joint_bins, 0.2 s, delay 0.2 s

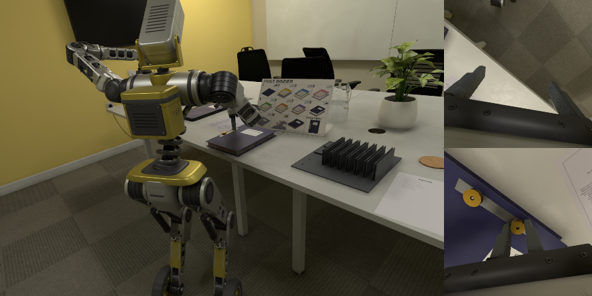R joints 50 9 -42 73 37 -107 105, 516 -97 50, 0 -1 -100, 92 38 0, 23. L joints -22 124 29 116 120 -79 38, 364 301 274, 0 0 -100, 0 100 0, 110. Torso joints 368. Base. Camera -817 -524 548, 85 33 -40, 31 -94 -10

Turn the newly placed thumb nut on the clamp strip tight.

124 123 137 129 117 124 190 87 128 128 128 128 128 128 128 255 127 128 128 128
